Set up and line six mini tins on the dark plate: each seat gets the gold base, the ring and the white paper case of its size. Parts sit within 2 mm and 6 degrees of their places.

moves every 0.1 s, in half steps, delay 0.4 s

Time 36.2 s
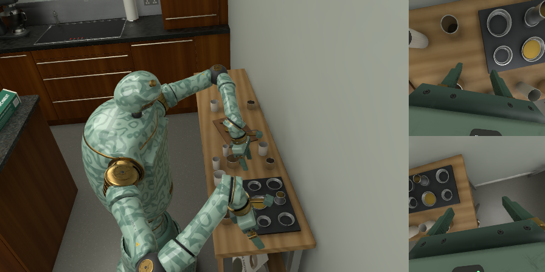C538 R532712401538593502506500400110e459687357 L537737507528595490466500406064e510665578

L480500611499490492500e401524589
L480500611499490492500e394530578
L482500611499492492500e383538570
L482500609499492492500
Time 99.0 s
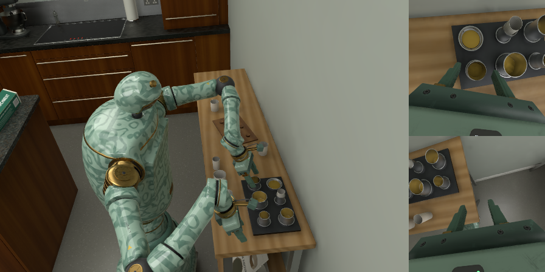C538 R521719405536593502506500400050e452688354 L543739484544589487472500404071e516668560

R488506585500486500500 L492498606502488502500
R486504585500484500500 L490500606502488502500
R484504585500484500500 L490498606502488502500
R484504585500484500500 L492498606500488502500
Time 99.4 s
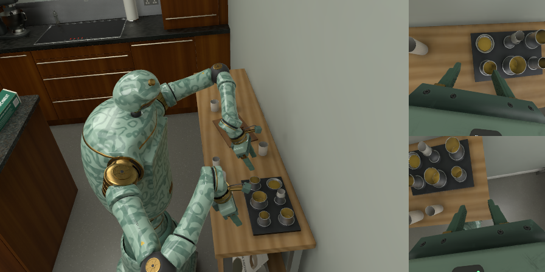C538 R518720422535593505514500401050e463689360 L542726498544589490477500403071e510660573

R486506585502484500500 L492500606500486504500
R486506585502484500500e556508562 L492500606502486504500
R486504583500484500500e553508568 L490500606502486502500e427514563
R486504585500484500500 L492500608502484502500
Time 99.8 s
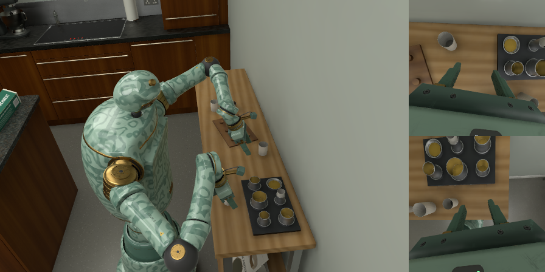C538 R515721442535593509526500403050e477690370 L541726521543590494486500401071e500661593

R484502585502484500500 L492498606502484502500
R484506585502484500500 L490500606502484502500
R486506585500484500500 L492500606502486502500
R486506585500484500500e526512578 L492500606500486502500
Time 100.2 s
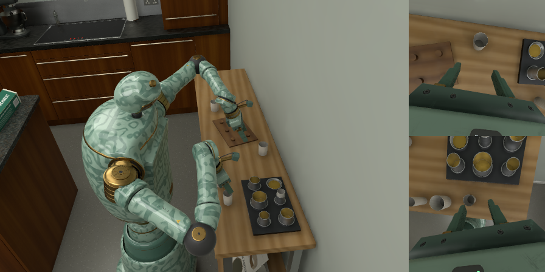C538 R512723460533593513537500407050e489691384 L539726545542591498496499400071e484665610

R486504585502484500500e520516578 L492500606500484502500
R486504585502484500500e516514577 L492500606502484502500
R486506583502486498500e510512579 L492498606502486502500
R486510583502486498500e504516579 L494498606502486502500
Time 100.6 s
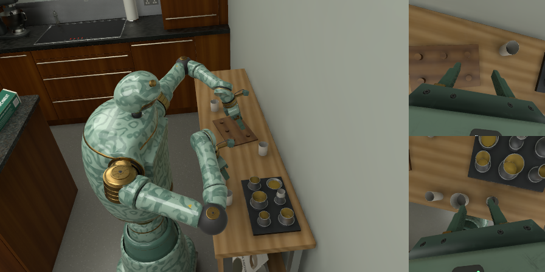C538 R509724480531594517548500412050e498691400 L538726568541591503507500400071e467672620

R488516583502486500500e498522576 L492498606500486502500
R488524577500488500500e493528570 L492500606500486502500
R489532563502490500500 L494500606502486502500
R493536544502490498500 L494502606502486502500
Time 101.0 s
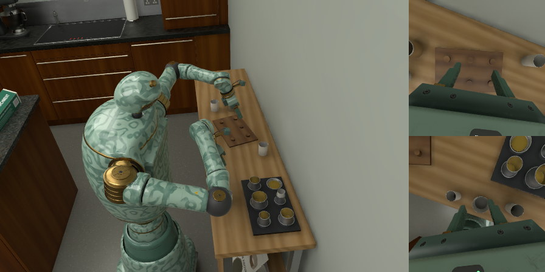C538 R507726499529594520558500418050e502693418 L536726591539592506518499402071e452680624

R496534522502492498500 L492508604502488502500e486514499
R499524508502494500500 L492518602502490500500
R500514502 L496532588502490500500
L495546564502490500500
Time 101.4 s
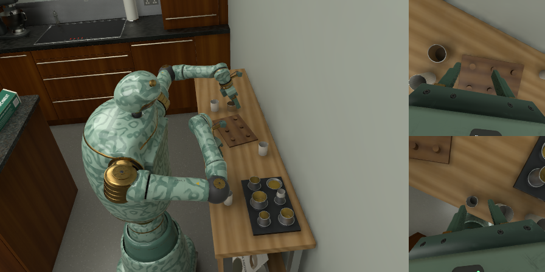C538 R504731516527594523565500424050e500699434 L534726615536593510528499404071e444684625

L497546538502492500500
L499536516500494500500
L500520504
L500508500
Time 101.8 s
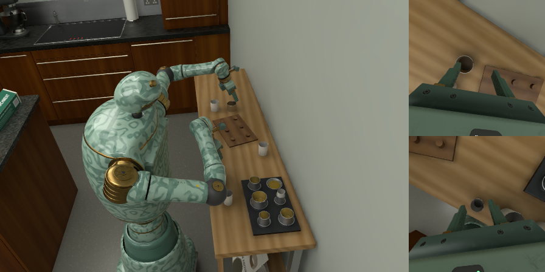C538 R504737519526593525569500427050e499704436 L533731636534593512535499407071e442686625

hold
hold
hold
hold
